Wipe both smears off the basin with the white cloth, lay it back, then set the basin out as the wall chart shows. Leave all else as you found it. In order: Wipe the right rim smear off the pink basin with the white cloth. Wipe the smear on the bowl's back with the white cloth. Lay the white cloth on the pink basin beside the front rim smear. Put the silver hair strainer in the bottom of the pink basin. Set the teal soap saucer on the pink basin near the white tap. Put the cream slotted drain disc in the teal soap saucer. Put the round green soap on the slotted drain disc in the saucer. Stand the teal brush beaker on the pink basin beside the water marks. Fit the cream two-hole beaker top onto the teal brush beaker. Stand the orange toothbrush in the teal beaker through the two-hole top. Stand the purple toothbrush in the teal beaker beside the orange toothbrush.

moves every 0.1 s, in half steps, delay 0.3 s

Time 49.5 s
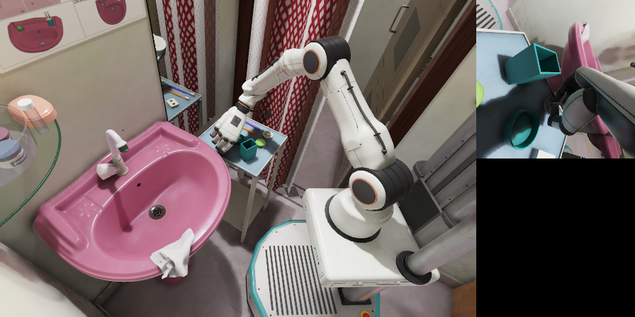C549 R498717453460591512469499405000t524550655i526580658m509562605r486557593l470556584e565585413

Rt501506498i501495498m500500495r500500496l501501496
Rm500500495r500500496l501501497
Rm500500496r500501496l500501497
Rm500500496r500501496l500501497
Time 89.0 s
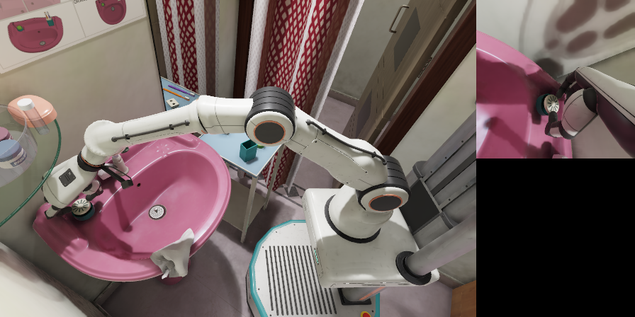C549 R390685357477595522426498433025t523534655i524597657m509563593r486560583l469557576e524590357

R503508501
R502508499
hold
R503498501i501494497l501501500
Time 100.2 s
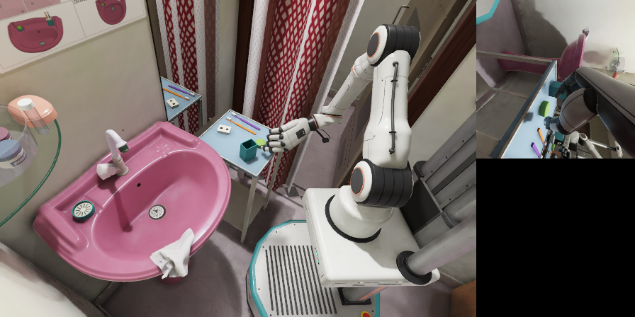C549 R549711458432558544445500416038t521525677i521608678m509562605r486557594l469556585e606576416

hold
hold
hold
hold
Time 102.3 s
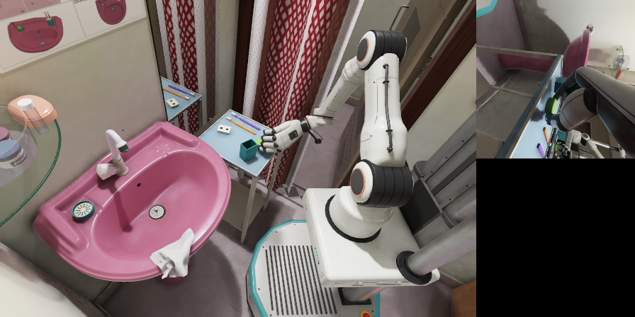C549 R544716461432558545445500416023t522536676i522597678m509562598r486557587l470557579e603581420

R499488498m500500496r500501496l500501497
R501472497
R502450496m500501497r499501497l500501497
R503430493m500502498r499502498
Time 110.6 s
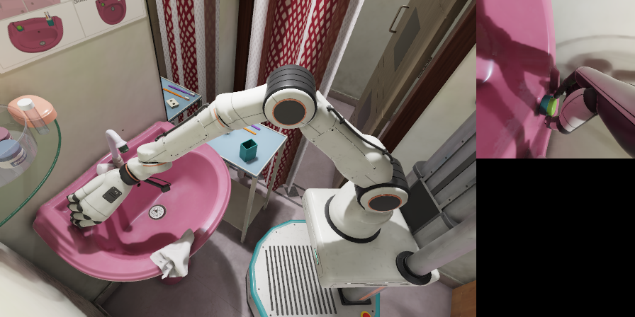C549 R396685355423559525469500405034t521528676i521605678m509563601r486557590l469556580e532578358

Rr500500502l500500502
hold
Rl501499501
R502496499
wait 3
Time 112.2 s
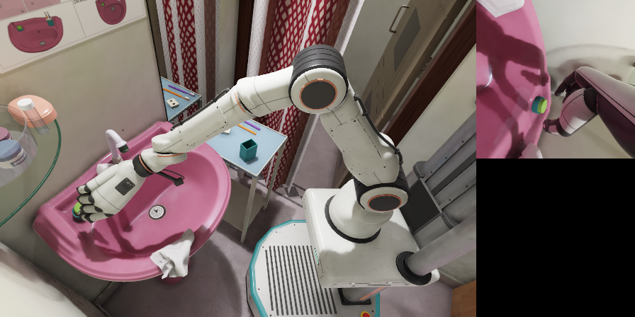C549 R409674356424559526467499406049t521518677i522615678m509562605r486557594l470555584e544566358

R598506565498516492500
R599506566498514492500
R598506565498514492500
R599506566498516492500
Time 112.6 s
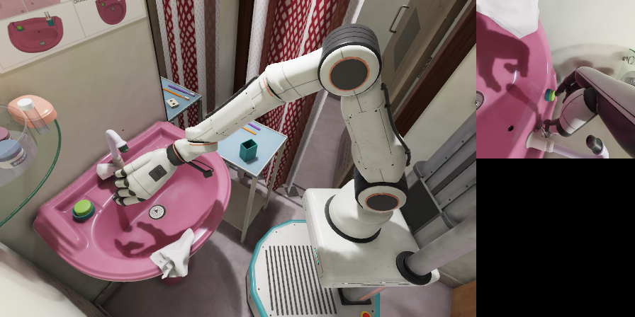C549 R430675370429563532457497410049t521518677i522615678m509562605r486557594l470555584e556557361

R599506566496516493500
R598506565496516493500
R598506565498516492500
R596506566498516492500
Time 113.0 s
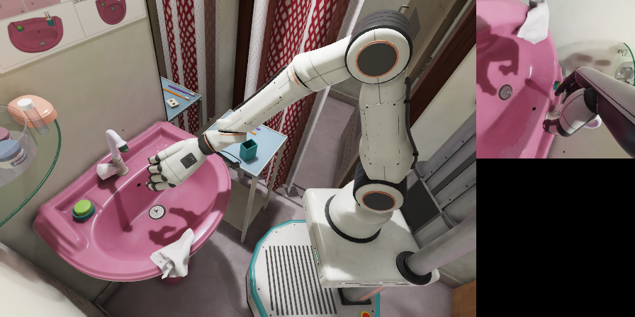C549 R452677384435566537448497415049t521518677i522615678m509562605r486557594l470555584e568552363

R597506568498516492500
R599506566498516492500
R598506565498516492500
R598508565498516492500
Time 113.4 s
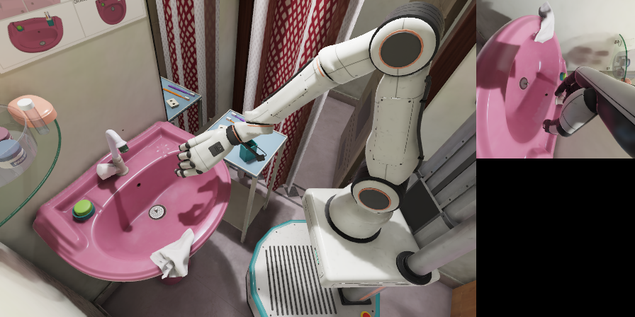C549 R473678397442570541439496421049t521518677i522615678m509562605r486557594l470555584e578548364

R599508566498516492500
R600508565497516490500
R600506561497516490500
R601506558498516492500
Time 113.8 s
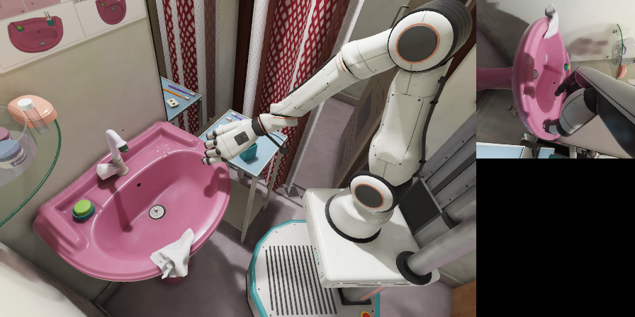C549 R495679411449573545431496428049t521518677i522615678m509562605r486557594l470555584e587547364

R600510557499516491500
R590518553498514489500
R575528546498512492500
R542540535499510494500
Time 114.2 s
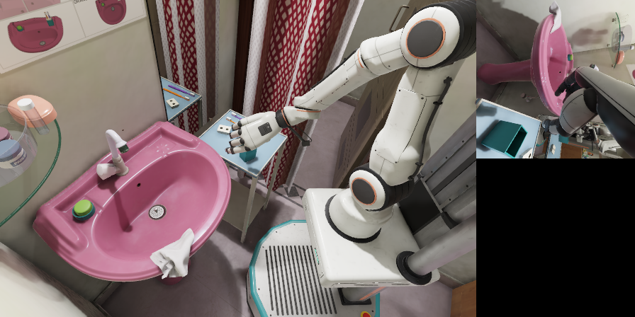C549 R517681424456576548424496435049t521518677i522615678m509562605r486557594l470555584e593546364

R514546524
R502532511
hold
hold
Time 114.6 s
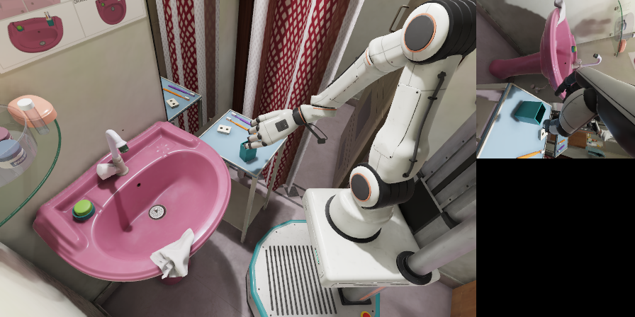C549 R533687434462578549419498441049t521518677i522615678m509562605r486557594l470555584e595547371

hold
R500500500
hold
R496510505
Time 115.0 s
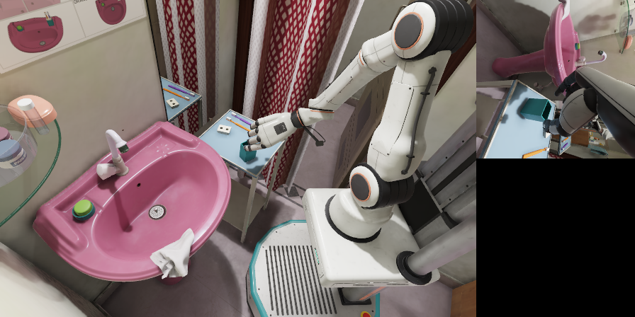C549 R533691436464579550418499442049t521518677i522615678m509562605r486557594l470555584e594549375

R491526512
R486540520500502500500
R486544523
R486538520
R490530515502500499500
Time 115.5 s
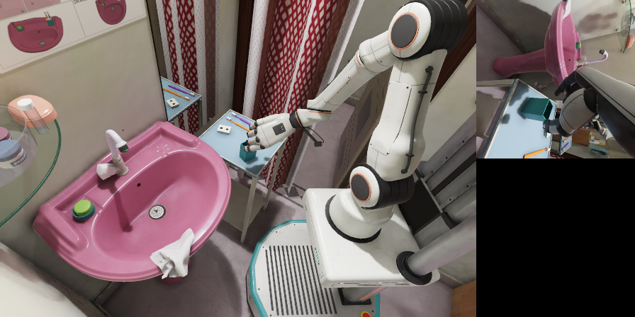C549 R532694437464579550418499442049t521518677i522615678m509562605r486557594l470555584e593550379

R492518510
R497508502
hold
hold
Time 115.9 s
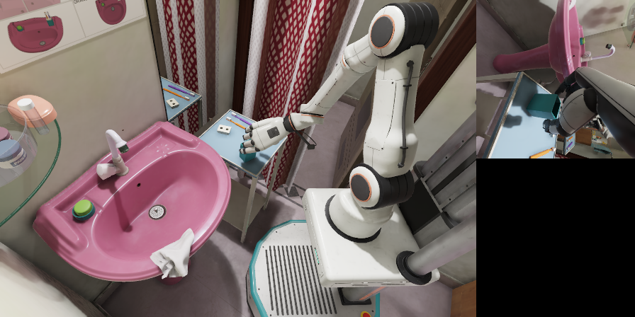C549 R530702442465579550418500443049t521518677i522615678m509562605r486557594l470555584e589555389

hold
hold
hold
R499498498
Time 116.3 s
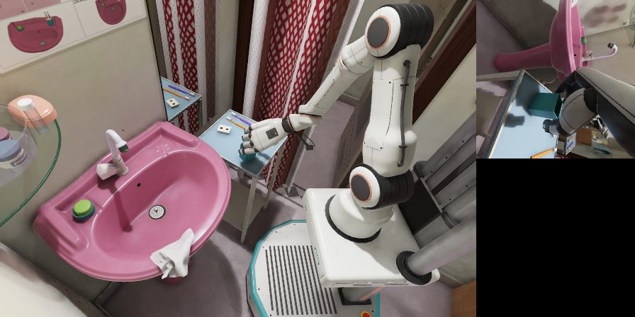C549 R529703442465579551418500443049t521518677i522615678m509562605r486557594l470555584e589556390

hold
R499500498
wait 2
Rt500505500i500497500
Rt500507500i500495500
Rt500506500i500495500
Rt501504500i500495500
Rt500504500i500495500
Ri500495500
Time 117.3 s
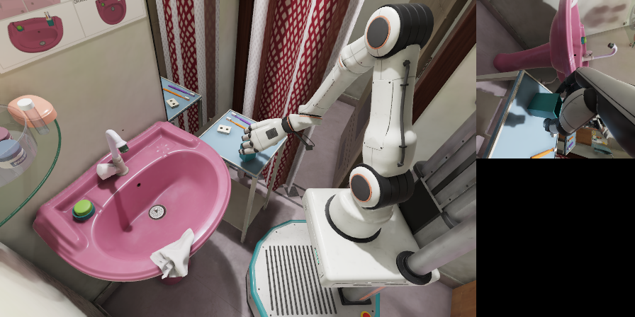C549 R529703442465579551418500443044t521522677i522612678m509562605r486557594l470555584e588556390

Rt500504500i500501500
Rt500501500i500498500
Rt500506499i500492499m500500498r500500498l500500499
Rt501511498i501486498m500499495r500500496l501500496
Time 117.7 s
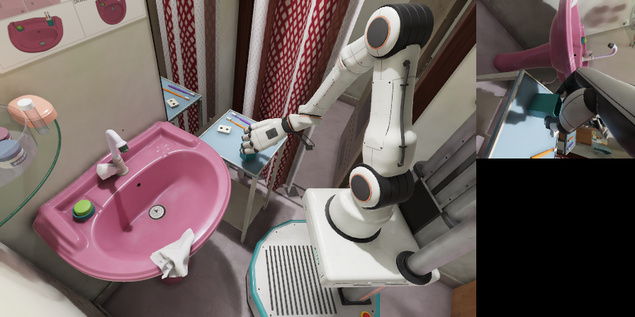C549 R529703442465579551418500443036t521527677i522607678m509562605r486557594l470555584e588556390

Rt501515497i501484497r500500496l501501496
Rm500500495r500500496l501501496
Rt501516497i502484497m500500496r500500496l501501496
Rm500500496r500501496
Rm500500496r500501496l500501497
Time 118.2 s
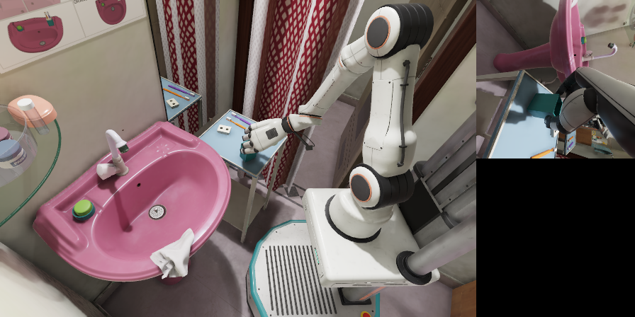C549 R529703442465579551418500443033t521529676i521605678m509561601r486557590l470556581e588556390

R501496497m500500496r500501496l500501497
R501482497m500500496r500501496l500501497
R501464497m500501496r499501496l500501497
R500444496
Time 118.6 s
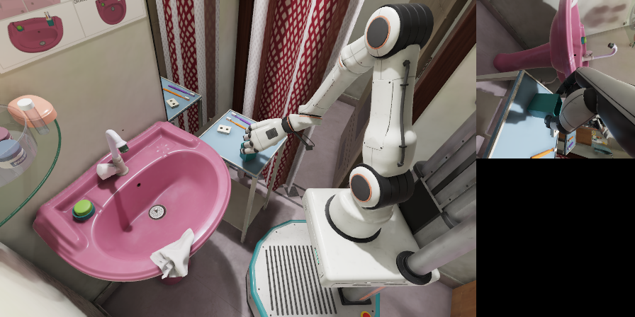C549 R529703442465579551418500443033t521529676i522605678m509562595r486558585l470557577e588556390

R493432492500498500500m500502498r499502498l500501499
R464430487500494500500
R435434481499490498500
R412438478499488498500
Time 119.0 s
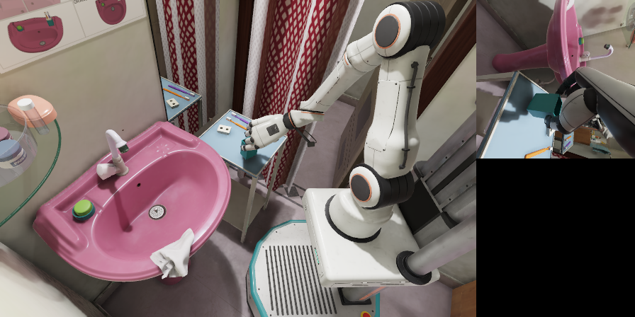C549 R529696442465579551418500443033t522529676i522605678m509563590r486559581l469559573e590552383

R404442476498486501500
R400446478499486503500
R400448478499486503500
R399452479499484503500
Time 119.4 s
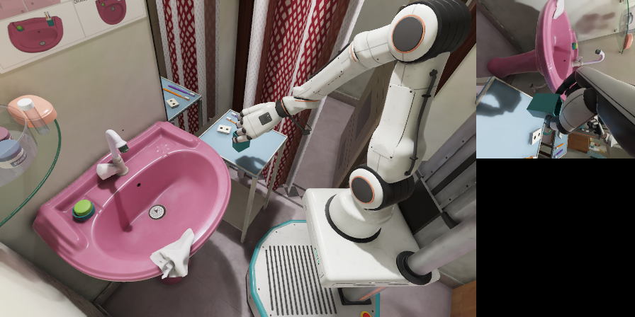C549 R517682438463579549421501438034t522529676i522605678m509564589r485560580l469559572e590548371

R397456481499484503500
R394462483499484503500
R392466484499484503500
R391472486500484504500
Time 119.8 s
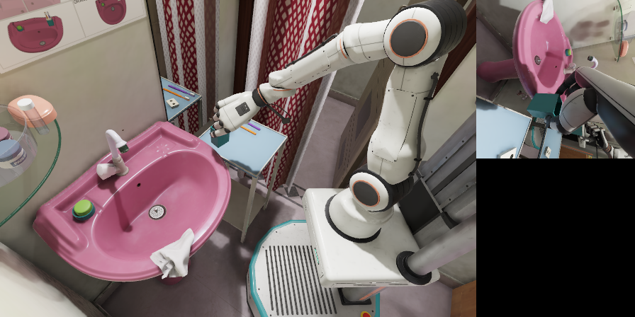C549 R495671434458579544428501431034t522529676i522605678m509564589r485560580l469559572e586548369

R391478486500486504500
R391482486499486503500
R395488489499486503500
R410510494499488503500
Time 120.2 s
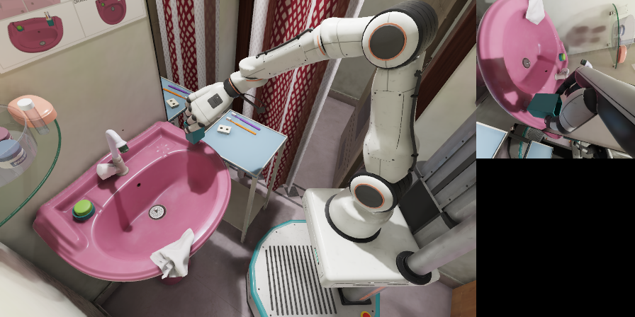C549 R471664430454579539436501423034t522529676i522605678m509564589r485560580l469559572e577551372

R431534498500492504500
R459546502500496504500
R484544505
R498528504
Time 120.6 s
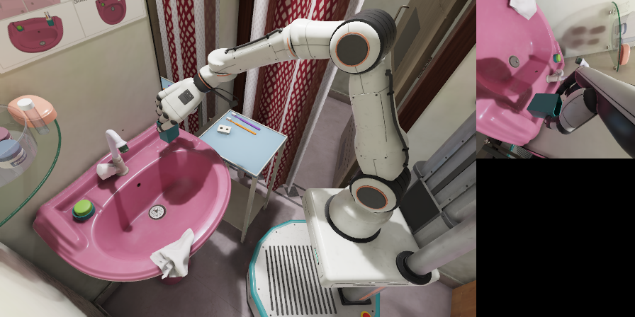C549 R448663428451580534444501417034t521529676i522605678m509564589r485560580l469559572e564558378

hold
hold
hold
hold
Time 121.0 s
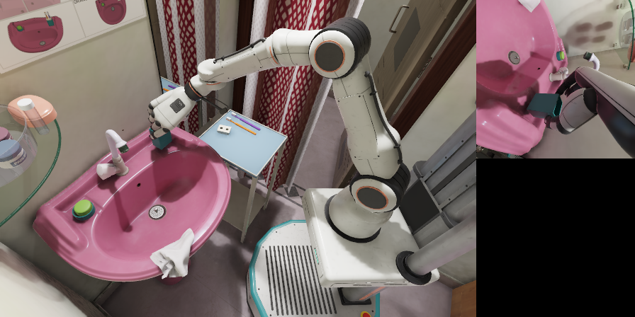C549 R442672429449579533445500416034t522529676i522605678m509564589r485560580l469559572e558563382

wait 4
R503500498503500501500
R503502498505500501500
R502504496505502501500
R502504496
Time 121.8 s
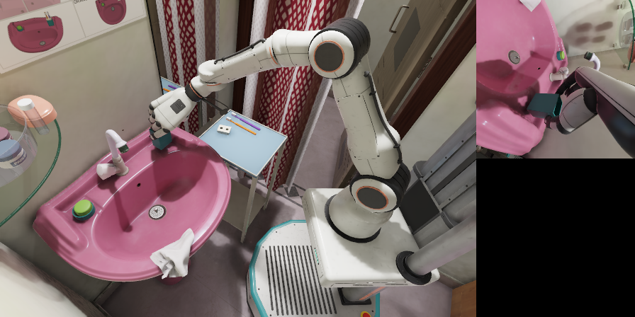C549 R442672429449579534445500416034t521529676i522605678m509564589r485560580l469559572e558563382

R502508496
R502508499
R502508499
R502508499
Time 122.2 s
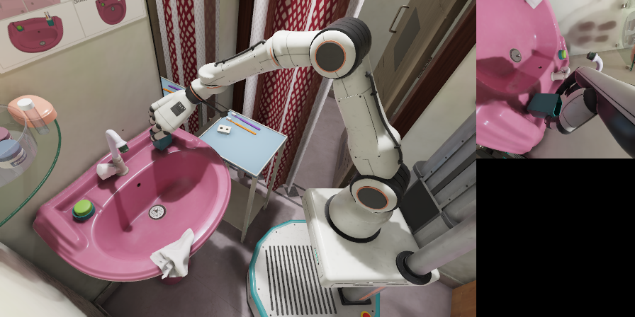C549 R442673429449578536444502417034t522529676i522605678m509564589r485560580l469559572e558563381

R502508499
R502510499
R503496498
hold
